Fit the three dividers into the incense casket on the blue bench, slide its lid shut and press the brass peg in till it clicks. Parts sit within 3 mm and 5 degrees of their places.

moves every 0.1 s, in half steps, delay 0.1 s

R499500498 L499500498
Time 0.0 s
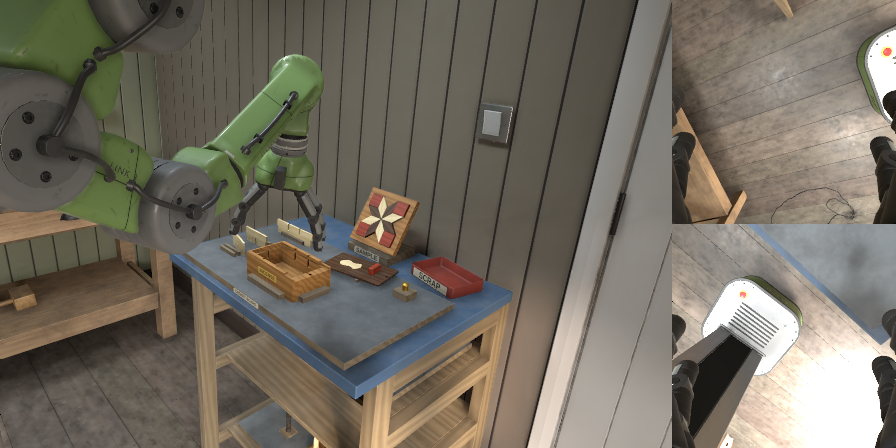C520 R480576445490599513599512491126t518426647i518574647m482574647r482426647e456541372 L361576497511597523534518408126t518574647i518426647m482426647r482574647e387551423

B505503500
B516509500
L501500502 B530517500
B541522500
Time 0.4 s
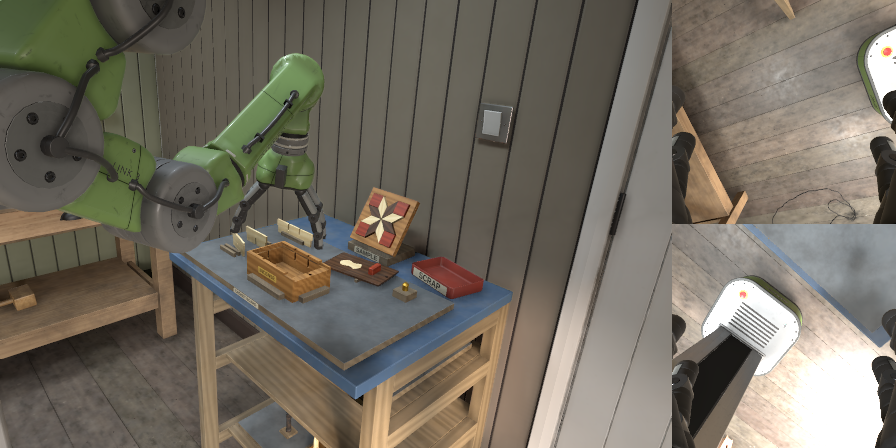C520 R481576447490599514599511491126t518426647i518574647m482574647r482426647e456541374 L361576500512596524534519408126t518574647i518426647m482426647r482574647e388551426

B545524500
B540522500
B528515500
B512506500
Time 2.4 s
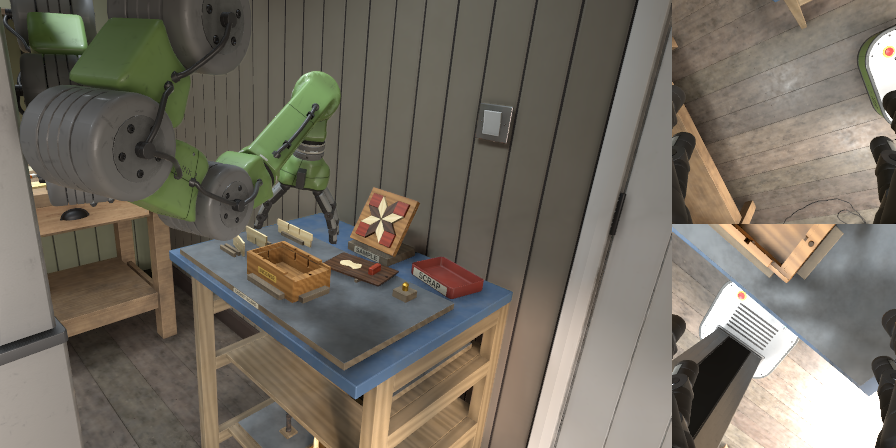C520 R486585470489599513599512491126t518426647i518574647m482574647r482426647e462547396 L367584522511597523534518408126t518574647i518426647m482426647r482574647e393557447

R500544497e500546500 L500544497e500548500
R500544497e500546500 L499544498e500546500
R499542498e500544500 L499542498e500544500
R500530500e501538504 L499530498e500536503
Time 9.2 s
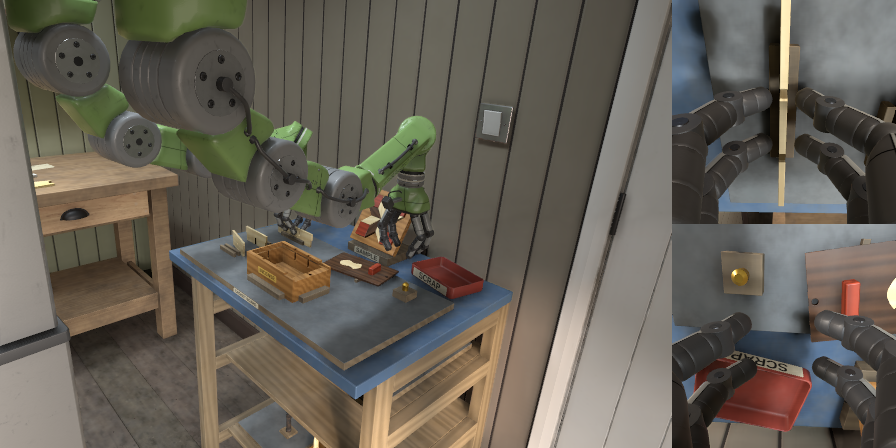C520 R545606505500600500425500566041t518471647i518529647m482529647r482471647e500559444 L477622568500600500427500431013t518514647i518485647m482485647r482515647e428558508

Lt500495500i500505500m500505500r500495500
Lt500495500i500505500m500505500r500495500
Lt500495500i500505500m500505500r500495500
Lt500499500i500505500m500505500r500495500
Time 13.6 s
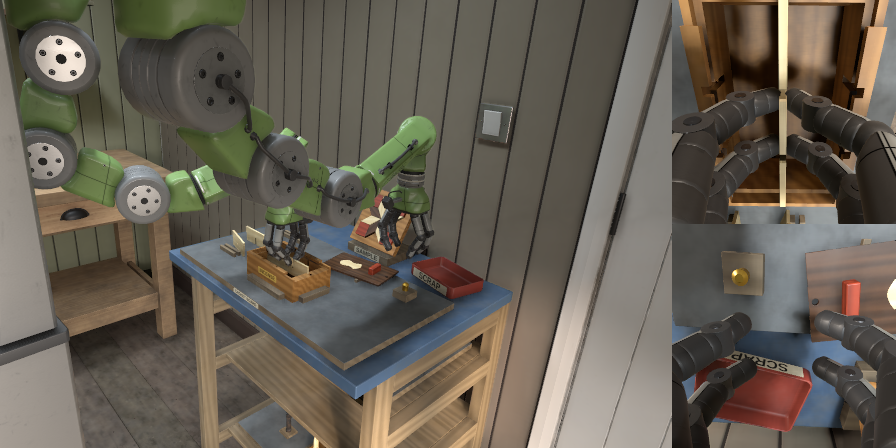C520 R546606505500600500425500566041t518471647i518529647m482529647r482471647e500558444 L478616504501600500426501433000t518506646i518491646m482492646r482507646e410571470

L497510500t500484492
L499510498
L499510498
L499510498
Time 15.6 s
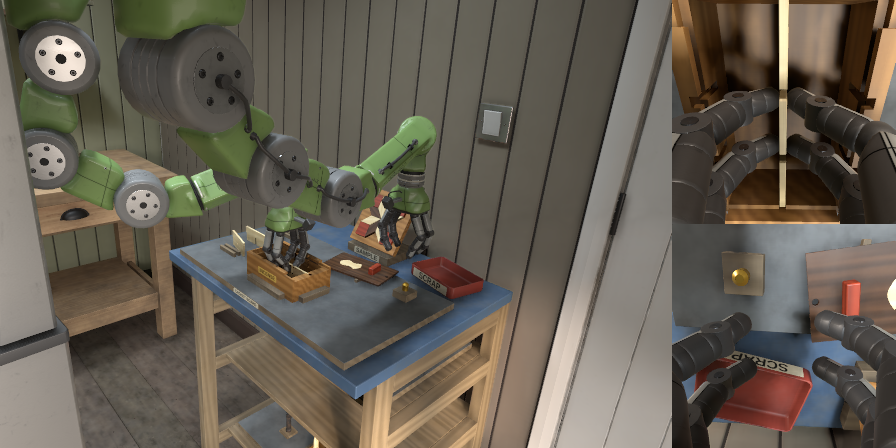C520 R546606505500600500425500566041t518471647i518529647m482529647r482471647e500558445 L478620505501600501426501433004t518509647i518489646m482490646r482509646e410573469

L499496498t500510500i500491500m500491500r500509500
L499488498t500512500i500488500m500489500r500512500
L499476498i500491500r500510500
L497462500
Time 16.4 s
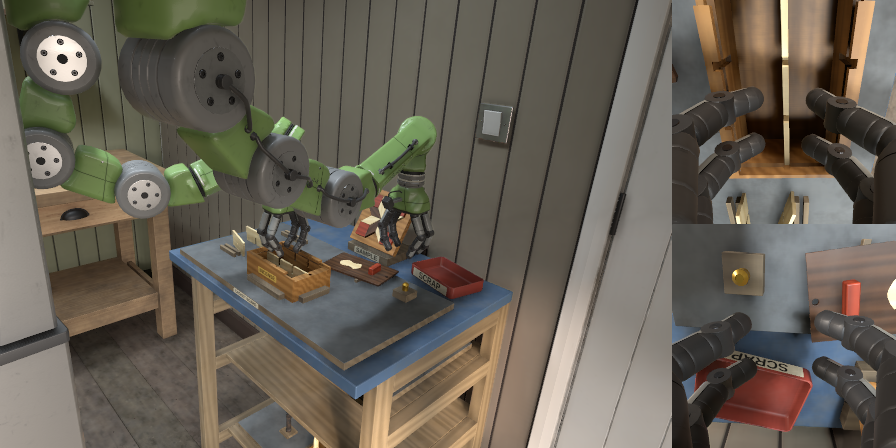C520 R546606505500600500425500566041t518471647i518529647m482529647r482471647e500558445 L475609508501600501424501435028t518522647i518478646m482478647r482521646e410568470

L432498586501512502500
Re501500502 L427498587501512502500e484484522
L424500582501512502500
L421500579501512502500
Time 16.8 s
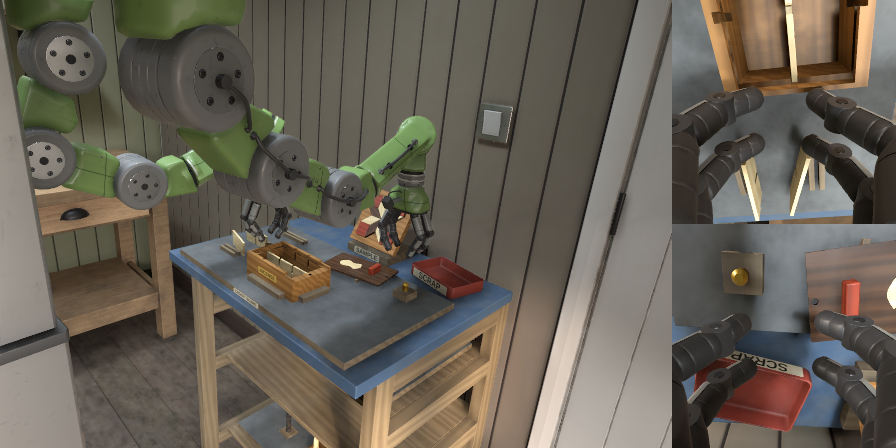C520 R546606505500600500425500566041t518471647i518529647m482529647r482471647e500559445 L461609526501600500418501442028t518522647i518478646m482478647r482521646e406566474

L421498575501512502500
L423500568501512502500
L437512553501512502500
L457526536501510502500
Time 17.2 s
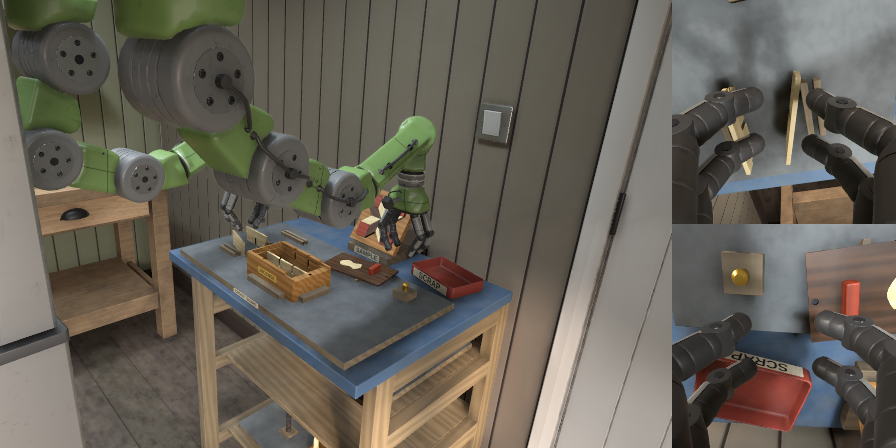C520 R545606505500600500425500566041t518471647i518529647m482529647r482471647e500559445 L446609541501600500414500449028t518522647i518478646m482478647r482521646e403564479

L478528518
L494520505
L499510498502502499500
hold
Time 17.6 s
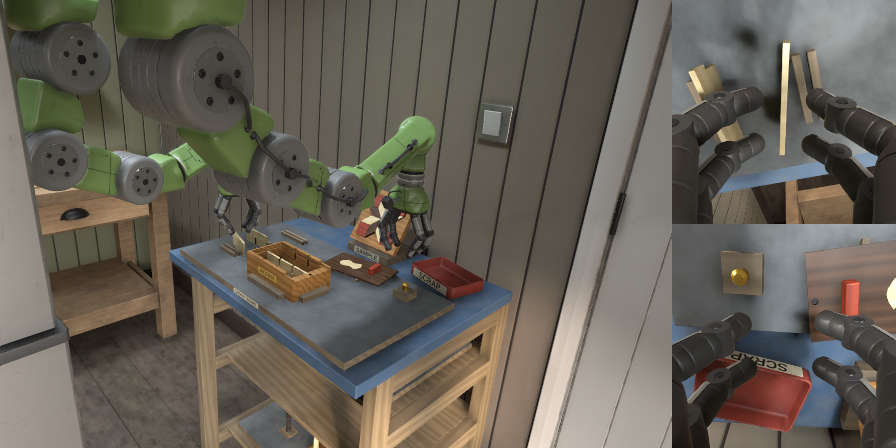C520 R545606505500600500425500566041t518471647i518529647m482529647r482471647e500559445 L442615545500600500412500453028t518522647i518478646m482478647r482521646e401566480

L499498498500500500500
L499498498
hold
L500502497t500497500i500502500m500503500r500498500
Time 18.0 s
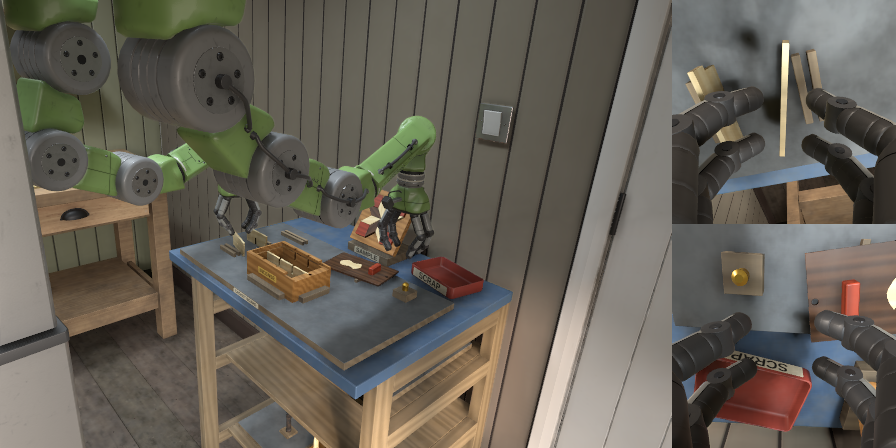C520 R545606505500600500425500566041t518471647i518529647m482529647r482471647e500559445 L442615545500600500412500453028t518522647i518478646m482478647r482521646e401566480

L500514497t500495500i500505500m500505500r500496500
L500530497t500495500r500496500
L500532497t500495500i500505500m500505500r500496500
L500526497t500495500i500505500m500505500r500496500
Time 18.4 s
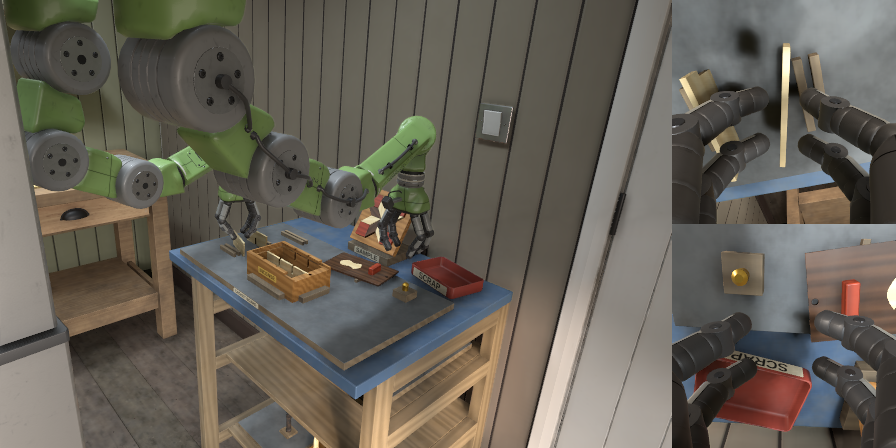C520 R545606505500600500425500566041t518471647i518529647m482529647r482471647e500559445 L442619545500600500412500453019t518517647i518482646m482483647r482518646e401568480

L499514498t500495500i500505500m500505500r500496500
Lt500495500i500505500m500505500r500496500
Lt500495500i500505500m500505500r500495500
Lt500495500i500505500m500505500
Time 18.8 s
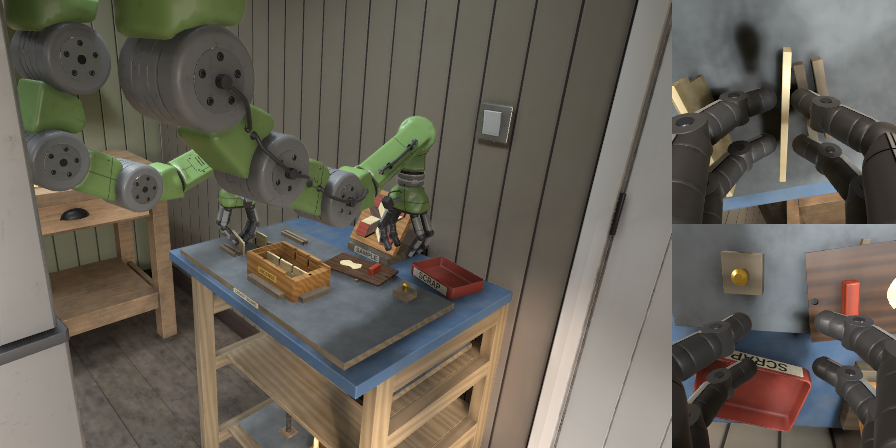C520 R545606505500600500425500566041t518471647i518529647m482529647r482471647e500559445 L442622545500600500412500453007t518511647i518488647m482488647r482514646e401570480

Lt500495500i500505500m500505500r500495500
Lt500499500i500501500m500505500r500495500
L499496498m500501500r500495500
L499492498t500495498i500508497m500507497r500495498
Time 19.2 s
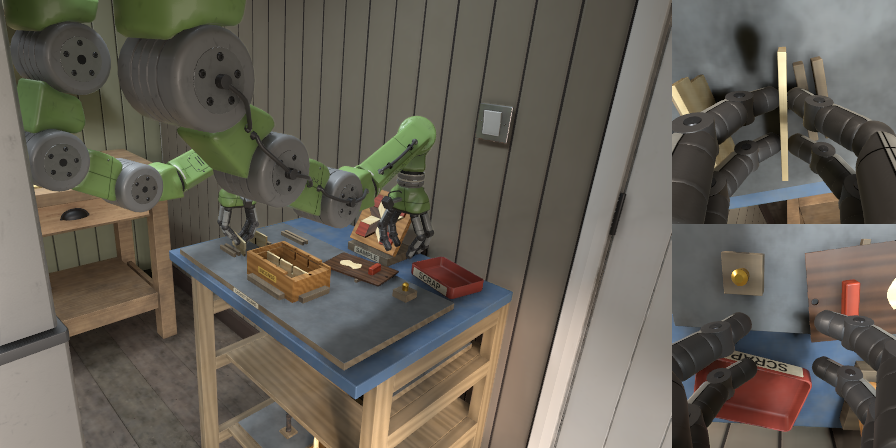C520 R545606505500600500425500566041t518471647i518529647m482529647r482471647e500559445 L442622545500600500412500453003t518508647i518490647m482492647r482510647e401569480

L499478498500504500500t500488494i500517492m500516492r500486493
L499460496500508500500t500482491i500525487m500525486r500478487
Re501500502 L501436494500520500500t500482491i500525486m500525486r500477487e504460505
L507420490500534500500
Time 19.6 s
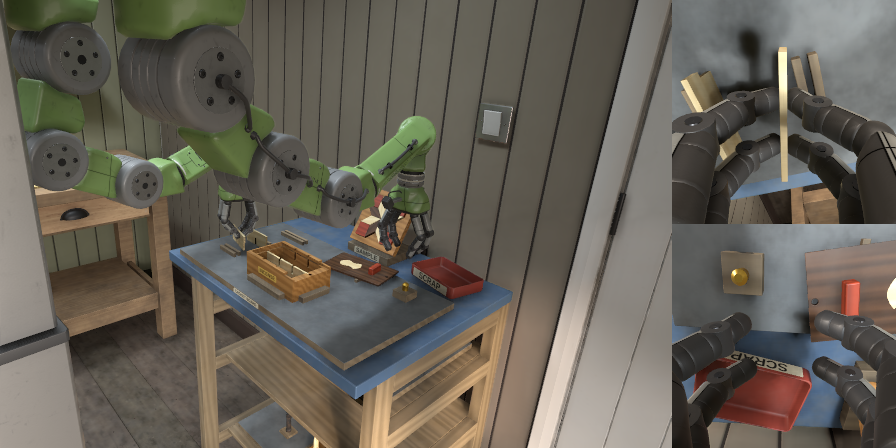C520 R545606505500600500425500566041t518471647i518529647m482529647r482471647e500559445 L442616544500600500410500457000t518507646i518491646m482493646r482508646e401568480

L527426473500546500500
L551450451501552502500
L566476438501552502500
L570490432500552500500e519500486
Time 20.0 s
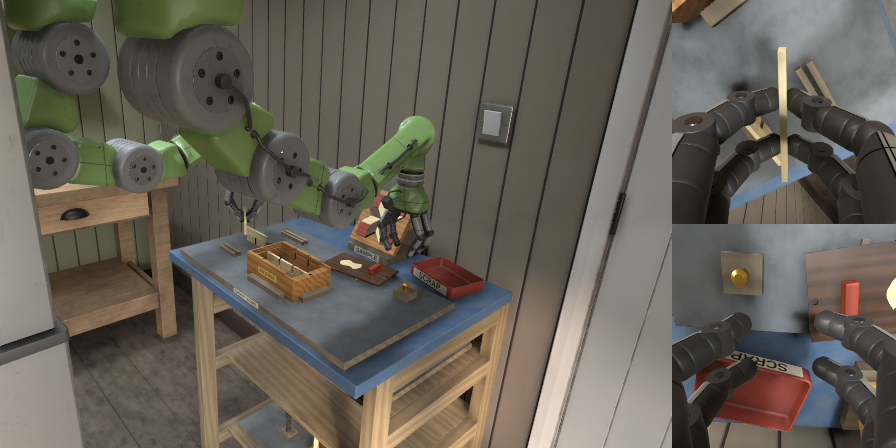C520 R545606505500600500425500566041t518471647i518529647m482529647r482471647e500559445 L449603538500600501401500488000t518506646i518491646m482493646r482508646e403559478

L565498433497554500500
L559500435497556500500
L553498437500556500500
L549498435500556500500
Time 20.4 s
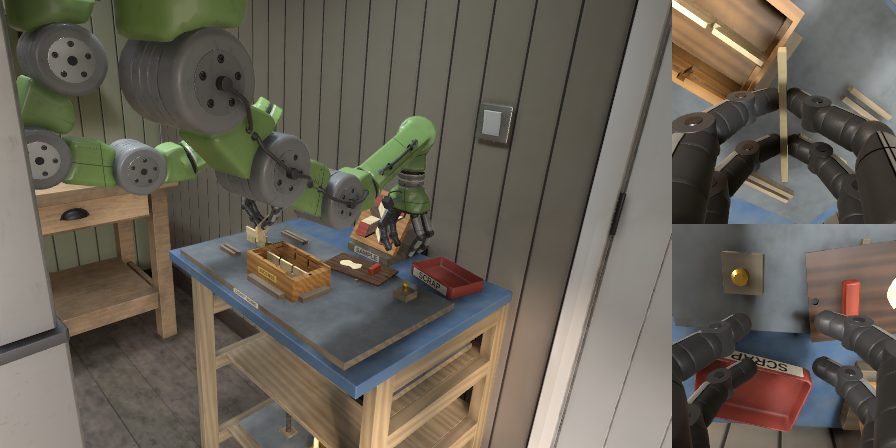C520 R546606505500600500425500566041t518471647i518529647m482529647r482471647e500559445 L462603525500600500404500527000t518506646i518491646m482493646r482508646e406559475

Re501496502 L546498434499554498500e515506487
L543500437499552498500
L532506452499544498500
L519512469500536500500
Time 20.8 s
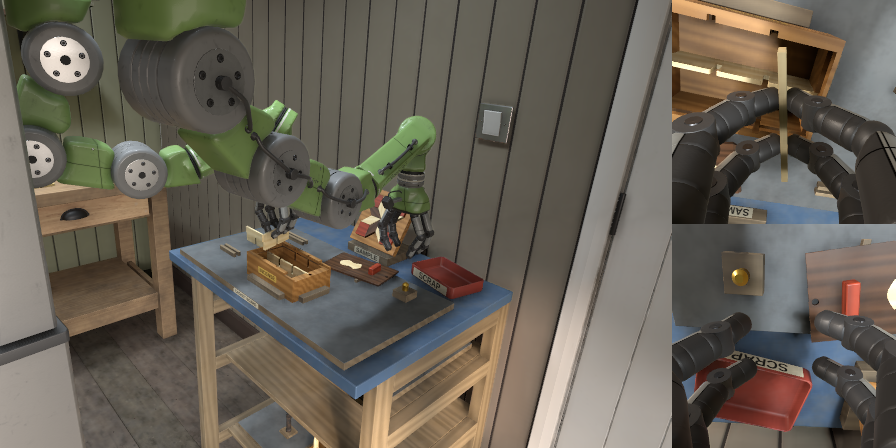C520 R546606505500600500425500566041t518471647i518529647m482529647r482471647e500559445 L473603511500600501423500563000t518506646i518491646m482493646r482508646e409559471

L508514484499524498500
L501512492499514498500
hold
hold
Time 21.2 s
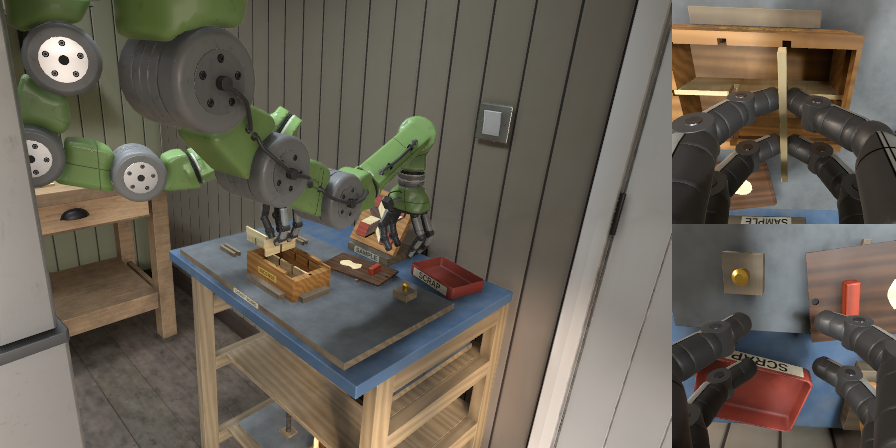C520 R546606505500600500425500566041t518471647i518529647m482529647r482471647e500559445 L474606509500600500431500572000t518506646i518491646m482493646r482508646e409560470

hold
L498500501500502500500
L498502501500506500500
L498504501499508498500
L500506500
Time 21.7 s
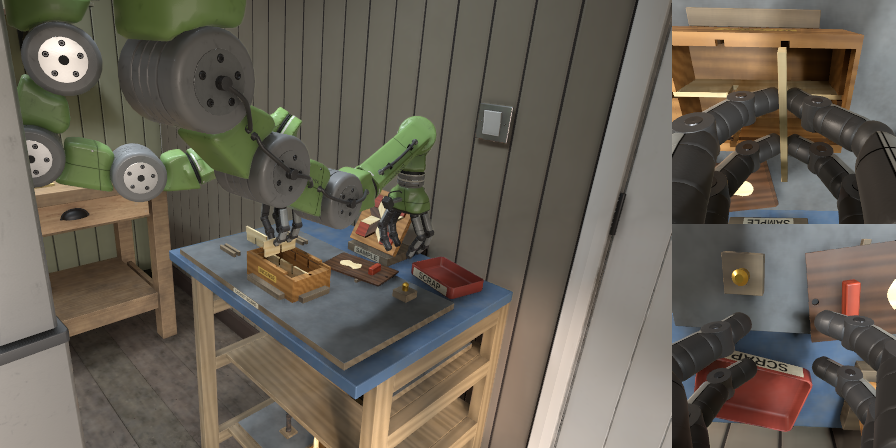C520 R546606505500600500425500566041t518471647i518529647m482529647r482471647e500559445 L474606509500600500432500574000t518506646i518491646m482493646r482508646e409560471

L499508498
L499510498
L499510498
L499510498
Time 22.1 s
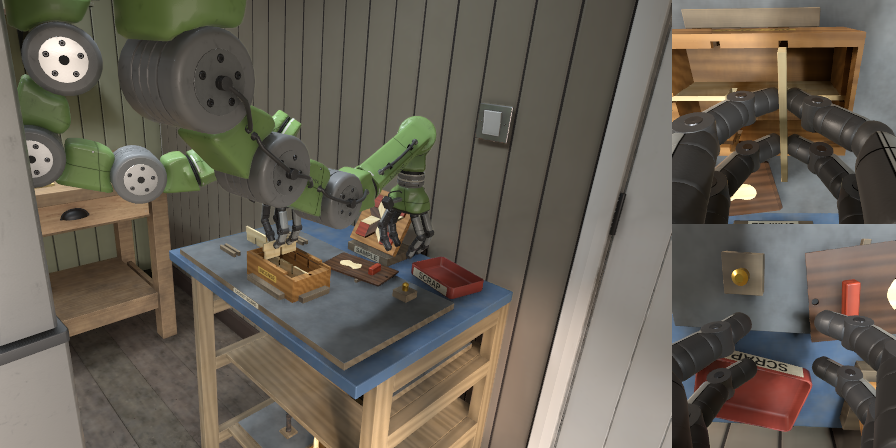C520 R546606505500600500425500566041t518471647i518529647m482529647r482471647e500559445 L474608509501600499434501575000t518506646i518491646m482493646r482508646e409561471

L499510498
L499510498
L499508498
L497508500
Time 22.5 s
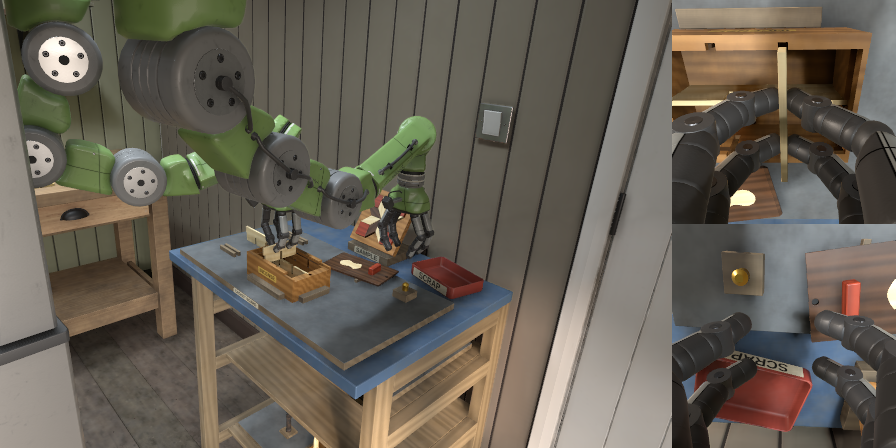C520 R546606505500600500425500566041t518471647i518529647m482529647r482471647e500559445 L474610509501600499434501575000t518506646i518491646m482493646r482508646e408563471

L497510500
L499512498
L499510498
L499510498
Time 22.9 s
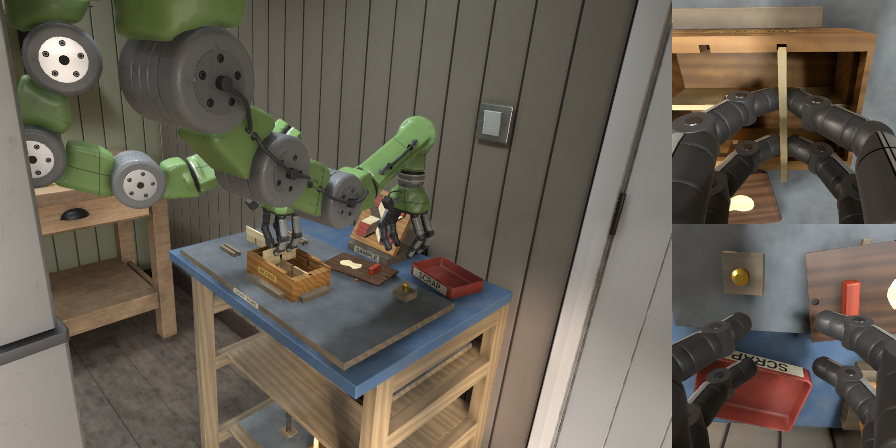C520 R546606505500600500425500566041t518471647i518529647m482529647r482471647e500559445 L474613509501600499434501575000t518506646i518491646m482493646r482508646e408564470

L499510498
L499510498
L499508498
L497510500
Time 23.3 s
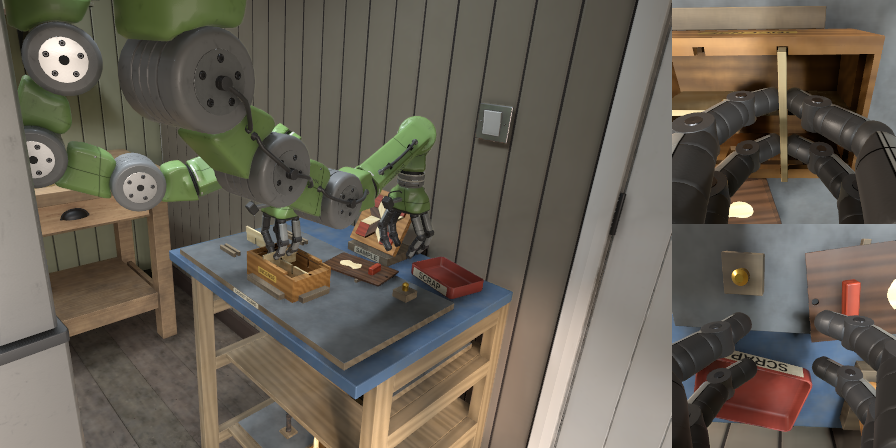C520 R546606505500600500425500566041t518471647i518529647m482529647r482471647e500559445 L474615509501600499434501575000t518506646i518491646m482493646r482508646e408565470

L497514500
L499514498
L499510498
L499510498
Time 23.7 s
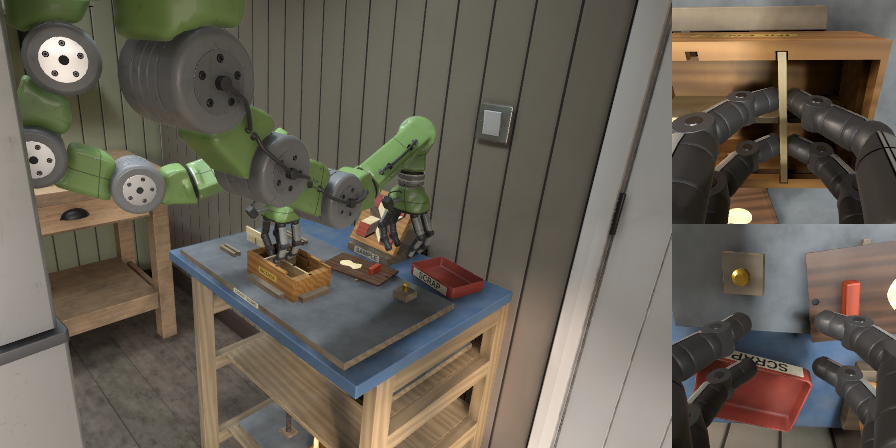C520 R546606505500600500425500566041t518471647i518529647m482529647r482471647e500559445 L474617509501600499434501575000t519506646i518491646m482493646r482508646e408566470

L496510498
L496510498
L499506498
hold
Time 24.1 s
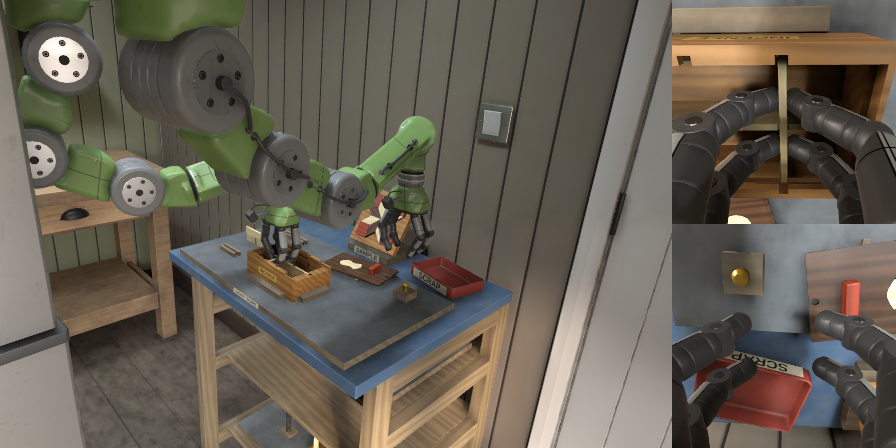C520 R545606505500600500425500566041t518471647i518529647m482529647r482471647e500559445 L474620509501600499434501575000t519506646i518491646m482493646r482508646e407567470

L499500498
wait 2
L499502498t500492496i500513494m500513494r500489495
Lt500501500i500501500m500501500r500499500
Li500499500m500499500r500501500
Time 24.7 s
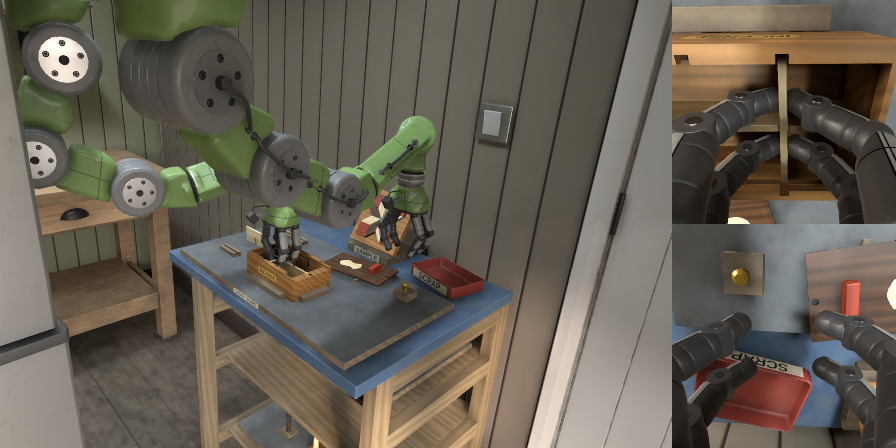C520 R545606505500600500425500566041t518471647i518529647m482529647r482471647e500559445 L474620509501600499434501575000t519507647i518491647m482493647r482509646e408567470

Lt500501500i500498500m500498500r500501500
Lt500501500i500498500m500498500r500501500
L497500500t500503500i500498500m500498500r500502500
L497496500t500510500i500491500m500491500r500509500
L499488498t500513500i500489500m500488500r500513500
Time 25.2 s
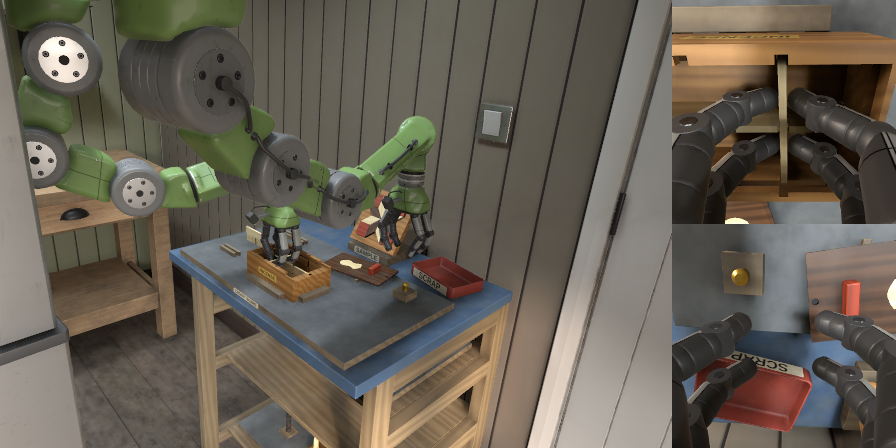C520 R546606505500600500425500566041t518471647i518529647m482529647r482471647e500559445 L474620509501600499434501575006t519510647i518488647m482490647r482511646e408567470

L499474498t500510500i500491500r500510500
L497460500500504500500r500505500
L495450506500520500500
L490450517501538502500
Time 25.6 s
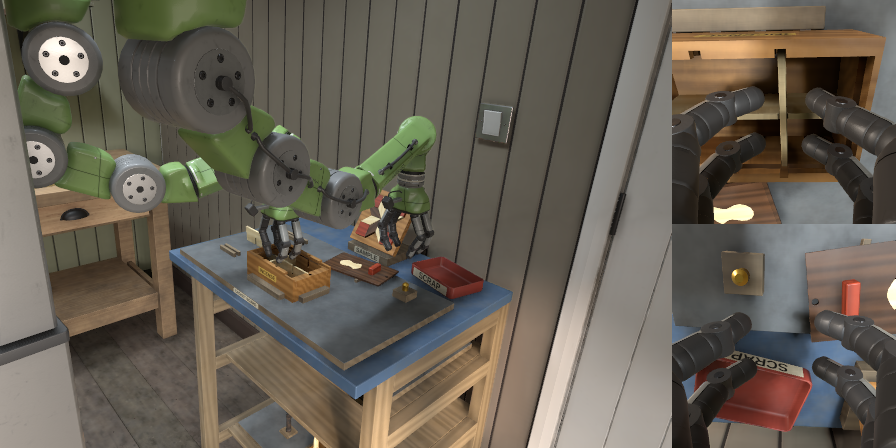C520 R546606505500600500425500566041t518471647i518529647m482529647r482471647e500559445 L473613510501600499438501579027t519522647i518478647m482478647r482522646e408564471

L479468542501554502500
L466486569500562500500
L460498581500566500500
L458498582502566499500
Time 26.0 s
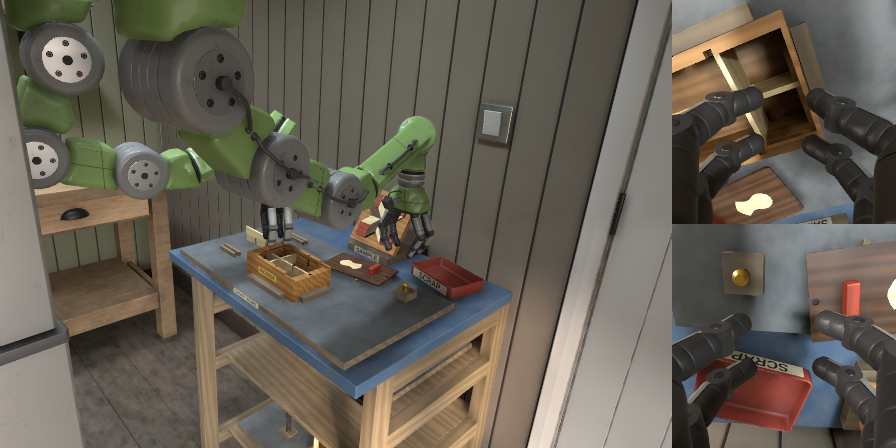C520 R546606505500600500425500566041t518471647i518529647m482529647r482471647e500559445 L469609520501600499469501595028t519522647i518478647m482478647r482522646e408560473

L460500578503568500500
L460498578503568500500
L460498578503566500500
L460498581503566500500
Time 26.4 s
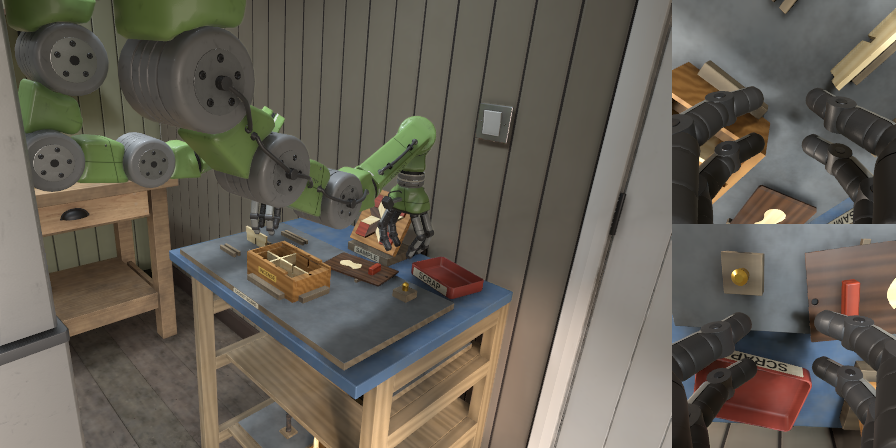C520 R545606505500600500425500566041t518471647i518529647m482529647r482471647e500559445 L461609537500600499517501599028t519522647i518478647m482478647r482522646e408556480

L460502578502566499500
L462504574502564499500
L471514555503556500500
L483524532503544500500
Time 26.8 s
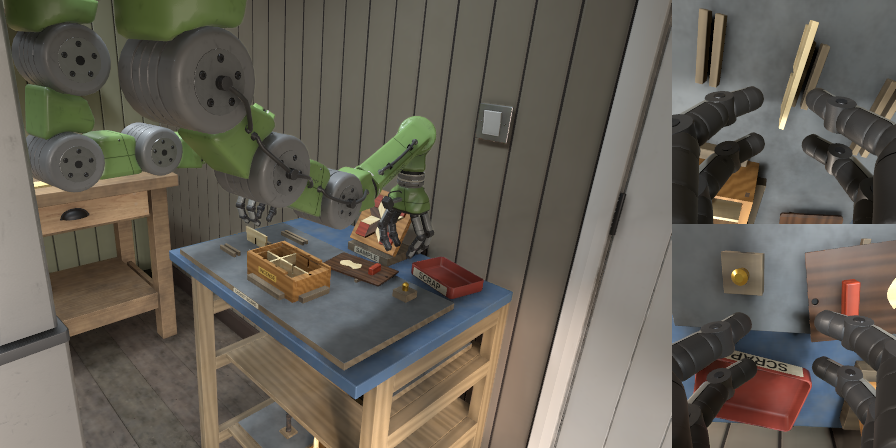C520 R545606505500600500425500566041t518471647i518529647m482529647r482471647e500559445 L453610553501600499558500581028t519522647i518478647m482478647r482522646e409553489

L493524510503528500500
L497516500502516499500
L499508498502508499500
hold
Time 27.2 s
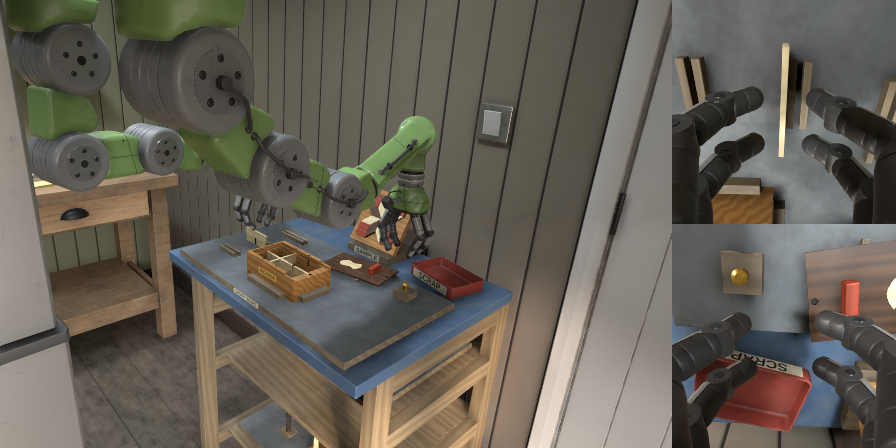C520 R545606505500600500425500566041t518471647i518529647m482529647r482471647e500559445 L452614556501600500572500569028t519522647i518478647m482478647r482522646e409553491

hold
L500498497500500500500
L499500496t500497500i500503500m500503500r500498500
L499516496t500495500i500506500m500506500r500495500
L499530496t500495500
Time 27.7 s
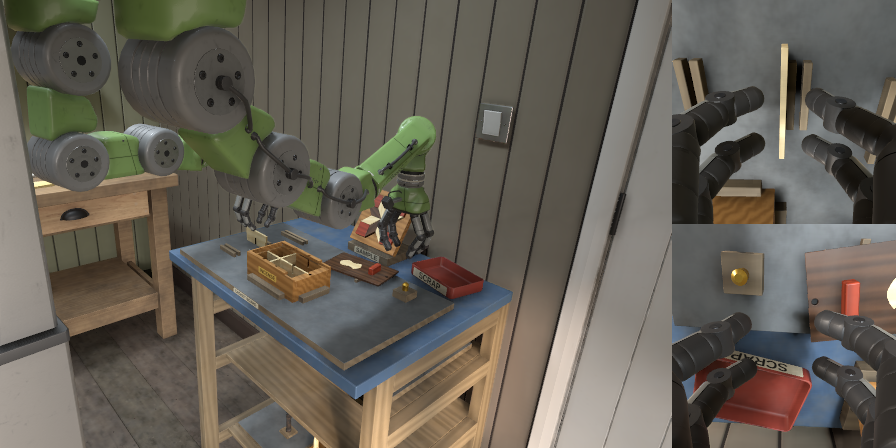C520 R545606505500600500425500566041t518471647i518529647m482529647r482471647e500559445 L452615556501600500573500568025t519521647i518479647m482479647r482521646e409554491

L499532496t500495500i500506500m500506500r500495500
L500524497t500495500i500506500m500506500r500495500
L500514497t500495500i500506500m500506500r500495500
Lt500495500i500506500m500506500r500495500
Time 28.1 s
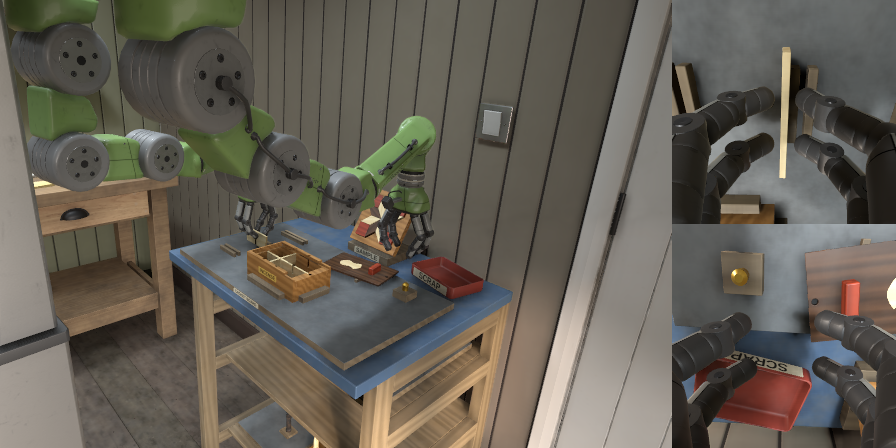C520 R545606505500600500425500566041t518471647i518529647m482529647r482471647e500559445 L452621555500600500573500568012t519514647i518486647m482486647r482515646e409556491

L499500498t500495500i500506500m500506500r500495500
Lt500495500i500506500m500506500r500495500
Lt500495500i500506500m500506500r500495500
Lt500498499i500503499m500503499r500499500
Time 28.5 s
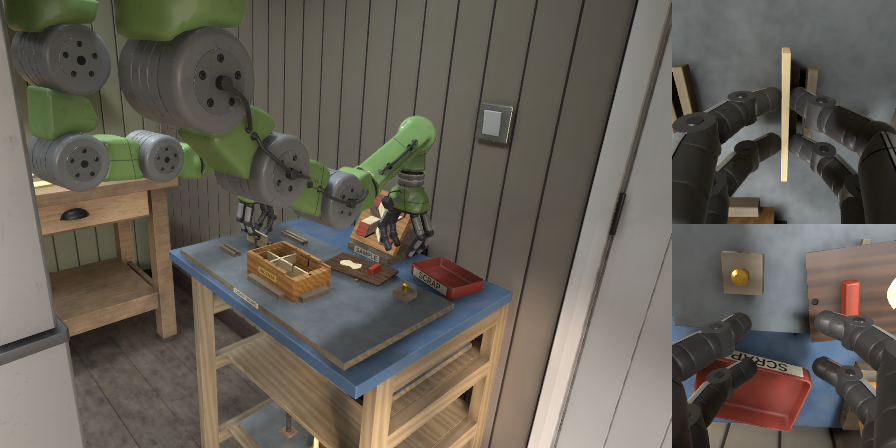C520 R545606505500600500425500566041t518471647i518529647m482529647r482471647e500559445 L452622555501600500573500568002t519509647i518491648m482492648r482510647e409557491

L498496497t500492496i500512494m500511494r500490495
L498492497t500486492i500521488m500520488r500481490
L499476498500498500500t500482490i500526485m500525485r500475486
L500458497500492500500i500525486m500524487r500477487
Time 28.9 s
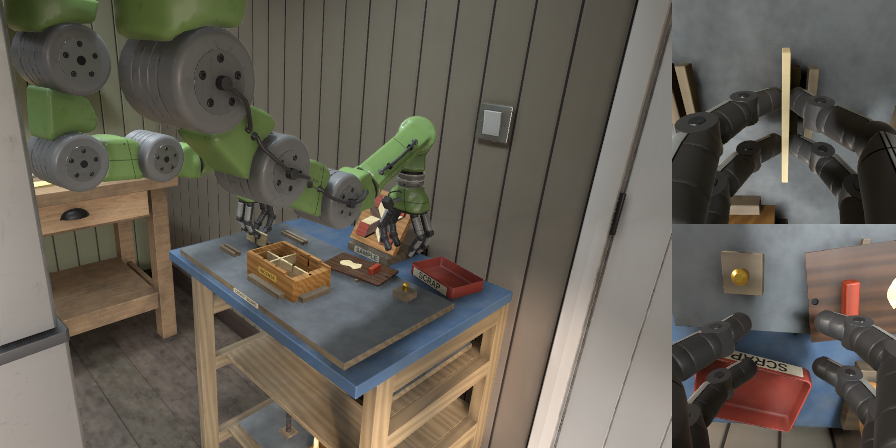C520 R545606505500600500425500566041t518471647i518529647m482529647r482471647e500559445 L452621555501600500573500569000t519508646i518493647m482494646r482509646e409557491

L501430494500476500500m500523487
L505414486501460502500r500477488
L521426460501450502500
Re501496502 L537454431498446501500e509506471
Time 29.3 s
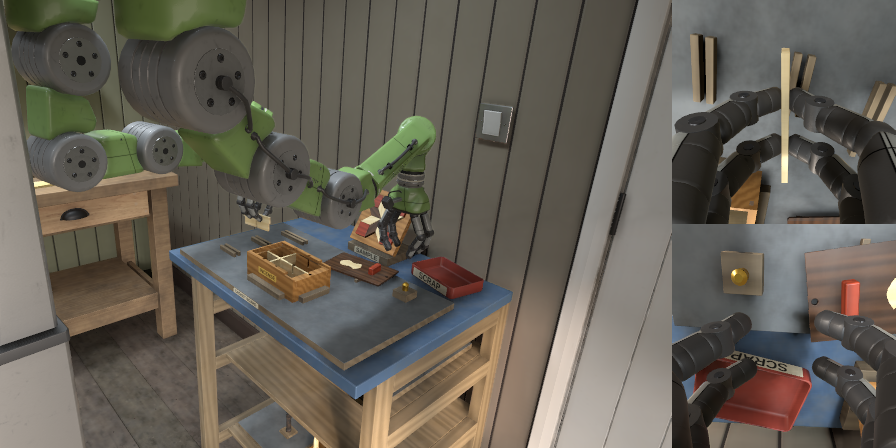C520 R545606505500600500425500566041t518471647i518529647m482529647r482471647e500559445 L453607554500600501558499582000t519508646i518493647m482494646r482509646e409552490

L548478409498446501500
L553492403498446501500
L550498405500444500500
L546500413499442498500
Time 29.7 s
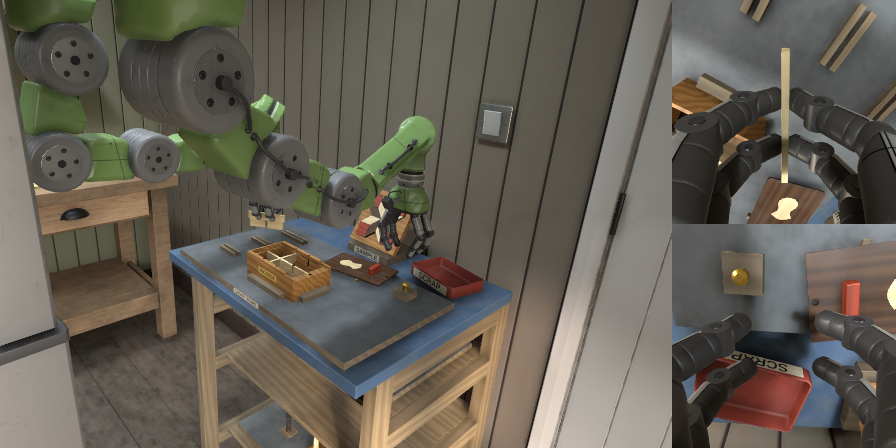C520 R545606505500600500425500566041t518471647i518529647m482529647r482471647e500559445 L463603536500600501523499597000t519508646i518493647m482494646r482509646e410555482

L543500417499442498500
L545500418497442500500e511510477
L543500420497442500500e512506479
L541500421497442500500
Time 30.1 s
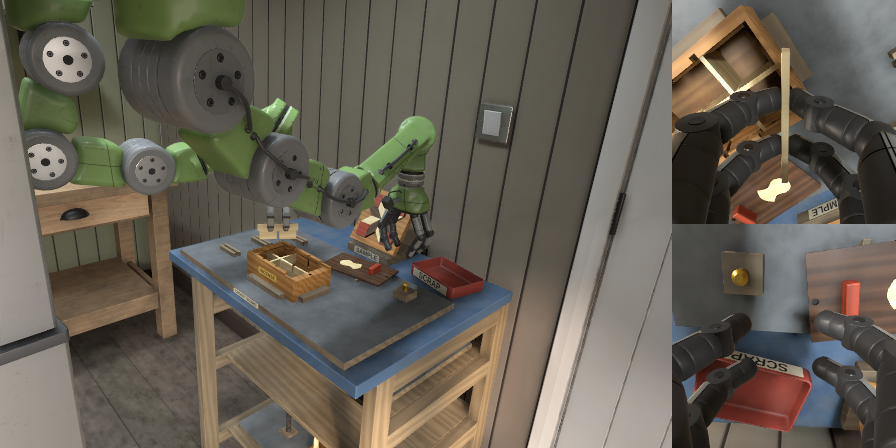C520 R545606505500600500425500566041t518471647i518529647m482529647r482471647e500559445 L472603519500600500482500598000t519508646i518493647m482494646r482509646e411558475

L540500422500442500500
L538498426500444500500
L529504442499452498500
L521510460499462498500
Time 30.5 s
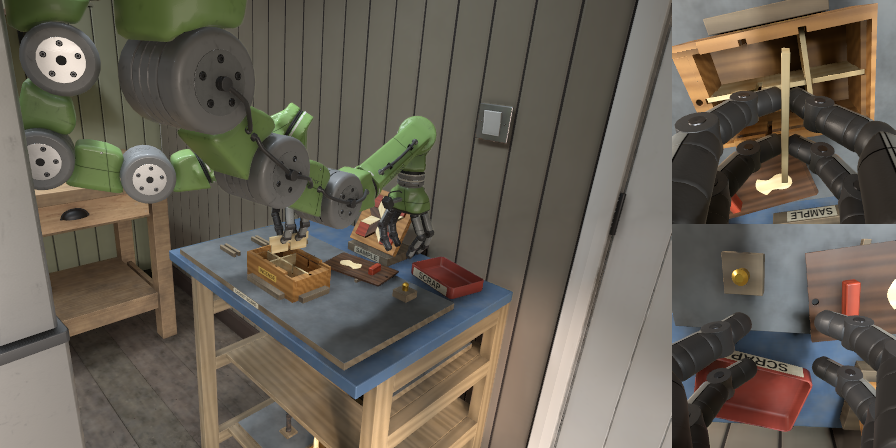C520 R546606505500600500425500566041t518471647i518529647m482529647r482471647e500559445 L480603504499600501445499583000t519508646i518493647m482494646r482509646e413561471

L509514479499474498500
L503512490499484498500
L499506498
L497502500
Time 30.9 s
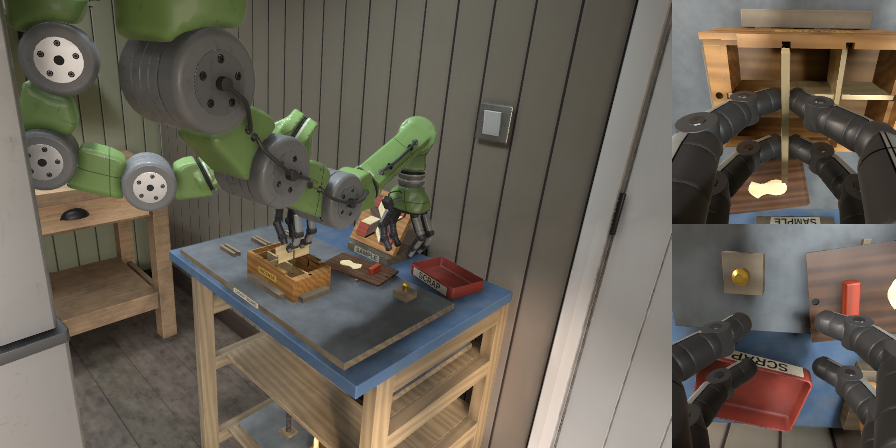C520 R546606505500600500425500566041t518471647i518529647m482529647r482471647e500559445 L482606500500600500431500573000t519508646i518493647m482494646r482509646e414564470

L497498500500500500500
hold
L499498498
L499500498
L500502500498502501500
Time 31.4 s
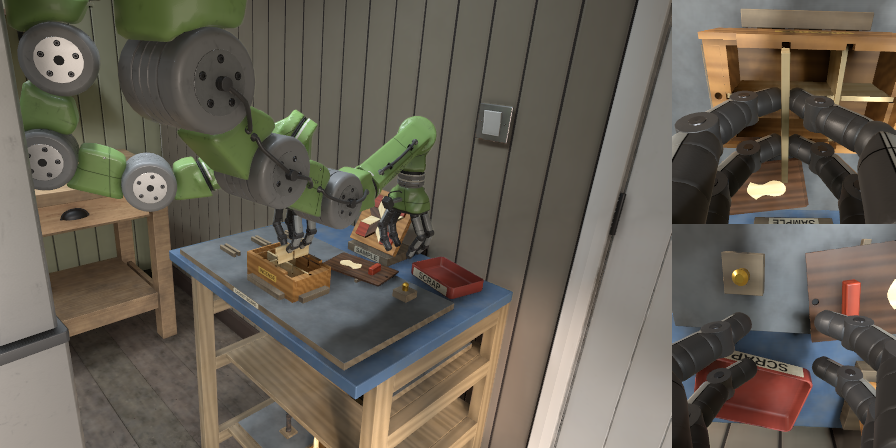C520 R546606505500600500425500566041t518471647i518529647m482529647r482471647e500559445 L482606500500600500431500573000t519508646i518493647m482494646r482509646e414564470

L500506500497504500500
L500508500
L499510498
L499510498
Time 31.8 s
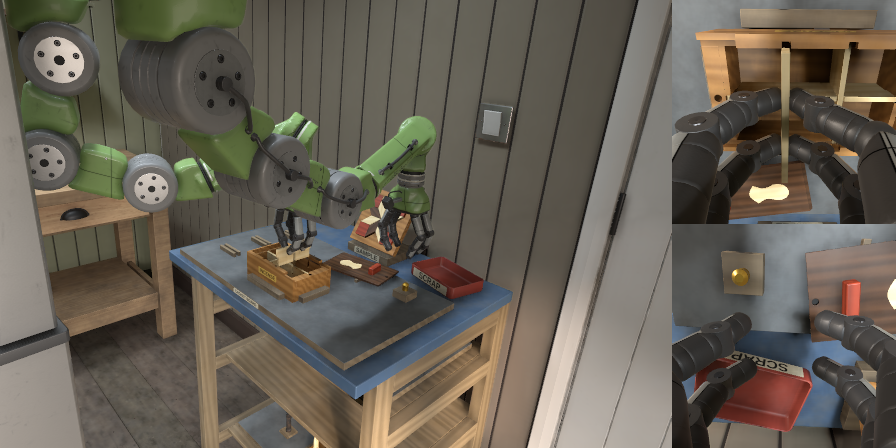C520 R546606505500600500425500566041t518471647i518529647m482529647r482471647e500559445 L483607500500600499433501574000t519508646i518493647m482494646r482509646e415565470

L499510498
L497510500
L497512500
L497512500
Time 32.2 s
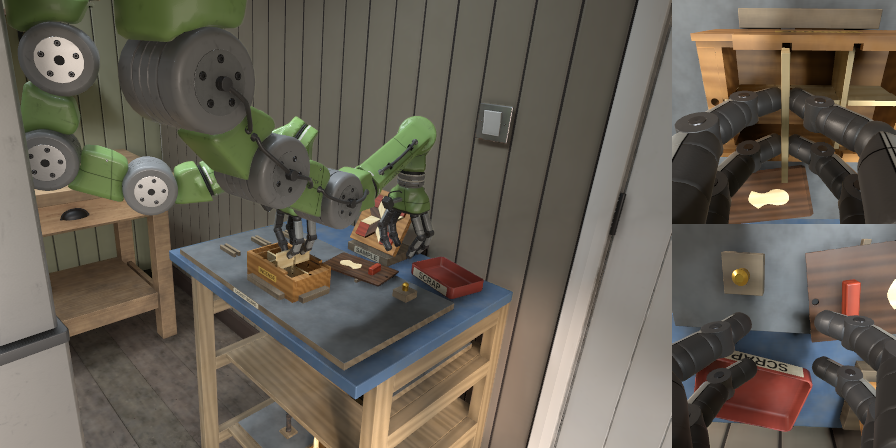C520 R546606505500600500425500566041t518471647i518529647m482529647r482471647e500559445 L483610500500600499433501574000t519508646i518493647m482494646r482509646e414566470

L499510498
L499510498
L499510498
L499512498t500484492i500525485m500522488
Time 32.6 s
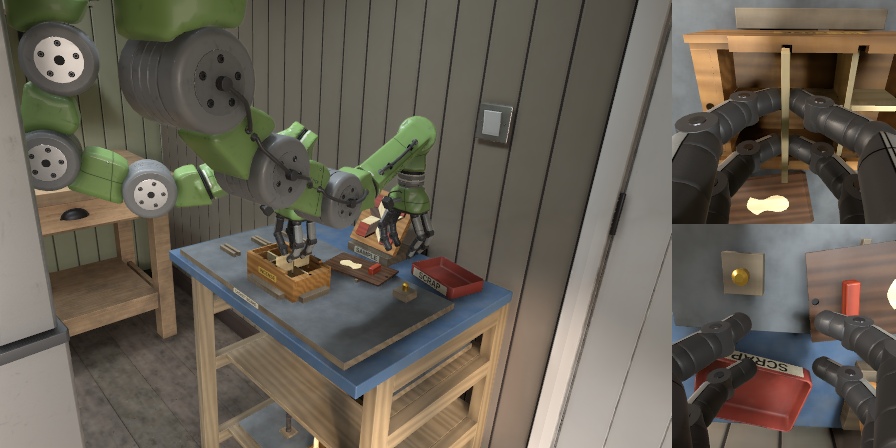C520 R546606505500600500425500566041t518471647i518529647m482529647r482471647e500559445 L483612500500600499433501574000t519508646i518493647m482494646r482509646e414568470

L499512498
L499510498
L497510500
L497510500
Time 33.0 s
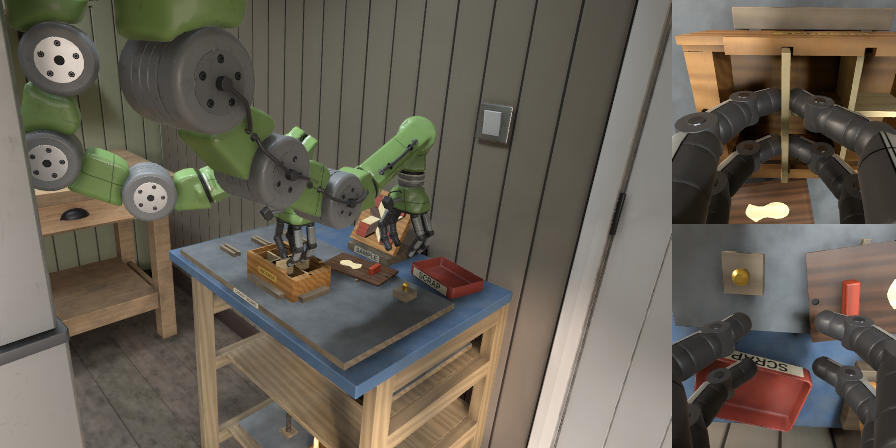C520 R546606505500600500425500566041t518471647i518529647m482529647r482471647e500559445 L483615500500600499432501574000t519508646i518493647m482494646r482509646e414569470

L499510498
L499510498
L499512498
L499510498
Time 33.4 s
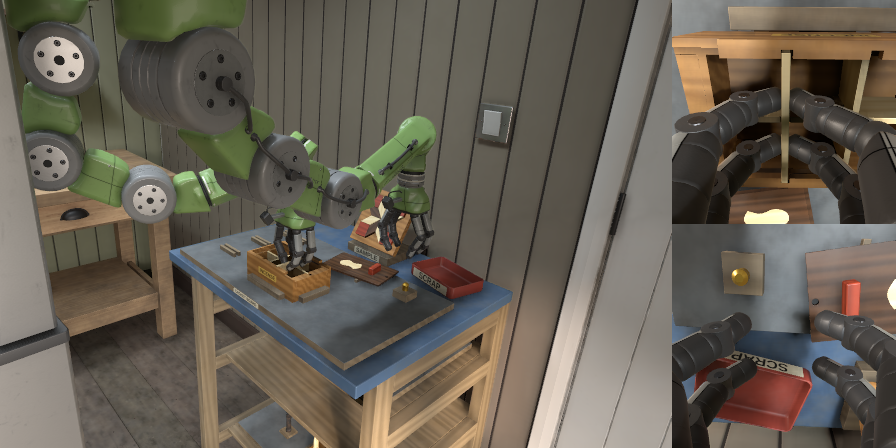C520 R546606505500600500425500566041t518471647i518529647m482529647r482471647e500559445 L483618500500600499432501574000t519508646i518493647m482494646r482509646e414571470

L499510498
L497512500
L497510500
L499504498
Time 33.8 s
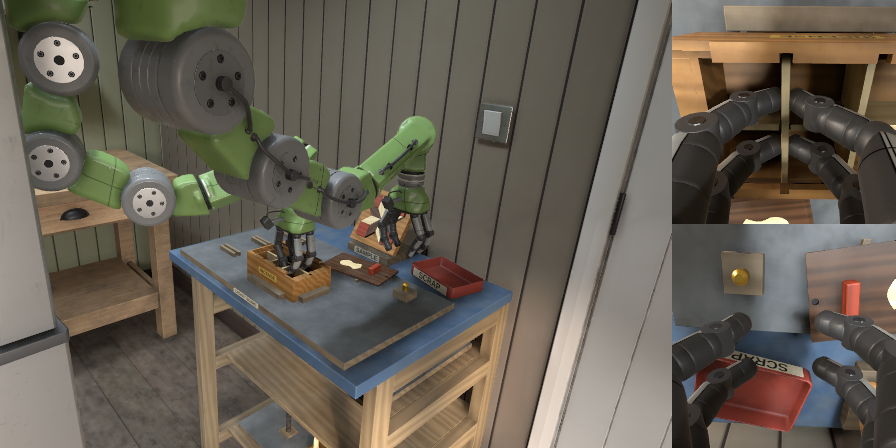C520 R546606505500600500425500566041t518471647i518529647m482529647r482471647e500559445 L483620500500600499433501574000t519508646i518493647m482494646r482509646e413572470

hold
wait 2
R499496498t500502499i500496499m500496499r500504499 L497502500t500491496i500513494m500512495r500488495
Rt500509497i500486496m500486496r500514496 Lt500501500i500501500m500501500r500499500
Rt500503499i500496499m500496499r500504499 Li500499500m500499500r500501500
